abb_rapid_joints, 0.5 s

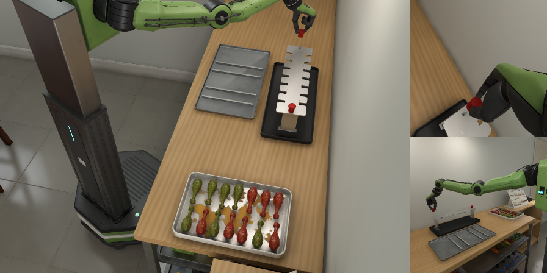R joints 69 29 31 -67 9, 698 -516 218, -5 -6 -100, 82 -57 -1, 11, tips 16 28 125, 15 63 126, 7 45 63, -10 43 56. Torso joints 778. Base. Camera -685 -1170 1200, 51 44 -74, 64 -76 -1
MoveAbsJ [68.9,28.8,31.2,-67.0,9.0], vmax, fine, tool0;
g_MoveTo 10.8;
Set_thumb [15.5,28.1,124.5];
Set_index [15.1,63.0,125.8];
Set_middle [6.9,44.9,62.7];
Set_ring [-9.9,42.9,55.6];
Set_torso [778.5];
Set_base [0.0,0.0,0.0];

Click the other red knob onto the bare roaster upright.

MoveAbsJ [69.2,29.0,30.6,-66.8,8.8], vmax, fine, tool0;
g_MoveTo 0.0;
Set_thumb [18.9,62.2,110.4];
Set_index [22.1,28.1,108.9];
Set_middle [6.9,45.0,62.7];
Set_ring [-9.9,42.9,55.5];
Set_base [0.0,0.0,-0.1];
